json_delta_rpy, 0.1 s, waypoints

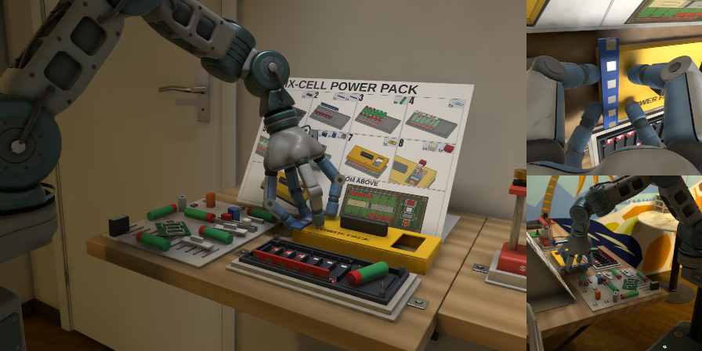R 516 -387 835, -12 -37 -92, -88 -39 27, 49, tips 0 -35 157, 34 0 156, 0 33 157, -34 0 156. Base. Camera -248 -485 1095, 94 23 -24, 24 -97 2

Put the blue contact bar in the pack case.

{"arm": {"position": {"x": -1.0, "y": -1.1, "z": 2.6}, "rotation": {"roll": 5.9, "pitch": -1.7, "yaw": -0.1}, "grip": 0.29, "thumb": {"thumb_x": 0.0, "thumb_y": -0.4, "thumb_z": 0.9}, "index": {"index_x": 0.1, "index_y": 0.0, "index_z": 1.0}, "middle": {"middle_x": 0.0, "middle_y": -0.2, "middle_z": 1.0}, "ring": {"ring_x": -0.1, "ring_y": 0.0, "ring_z": 1.0}}, "base": {"forward": 0.3, "left": 0.0, "turn_left": 0.0}}
